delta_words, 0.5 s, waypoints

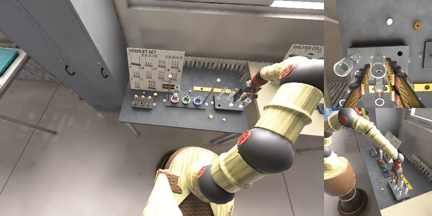R 582 836 461, 0 100 0, -99 0 10, 34. Base. Camera 1737, 0 91 41, 100 0 0

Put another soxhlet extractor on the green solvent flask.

R left 67 up 61 near 18 tipaway 0 close 3 B499501500
